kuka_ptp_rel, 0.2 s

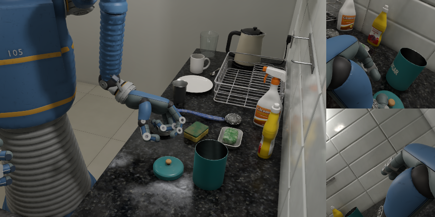R joints 106 42 36 97 78 -47 -99, 704 -84 261, -9 97 -23, 92 17 34, 154, tips 26 -17 196, 37 167 199, 7 168 200, -22 168 194. L joints 120 5 1 130 34 71 68, 637 424 93, 78 -6 -62, -8 -100 -1, 20, tips 30 -42 177, 31 -106 177, 11 -70 118, -19 -65 105. Torso joints 325. Camera 1430 29 780, -76 37 -53, 42 91 2

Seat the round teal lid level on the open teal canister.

L: PTP_REL {A1 -1.94, A2 -0.29, A3 0.57, A4 -1.42, A5 0.39, A6 0.53, A7 0.16}
L: GRIP(20.7)
L: SET_thumb({thumb_x -0.2, thumb_y 3.3, thumb_z 0.5})
L: SET_index({index_x -0.5, index_y -6.1, index_z 1.9})
L: SET_middle({middle_x -0.2, middle_y -0.5, middle_z 4.0})
L: SET_ring({ring_x 0.0, ring_y 0.4, ring_z 3.2})
